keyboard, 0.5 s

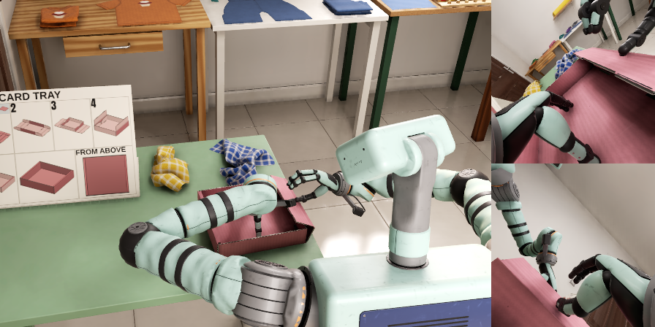R 152 886 1150, -89 38 -25, -36 -92 -11, 38, tips 13 15 103, 18 66 106, 3 66 105. L 43 958 1114, 6 100 5, 34 2 -94, 81, tips 13 11 103, 18 -88 105, 3 -90 105. Base. Camera 972, 2 57 82, 100 -3 0

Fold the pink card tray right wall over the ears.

R> d16 r6 w5 z9 thumb 0 -2 1 L> x9
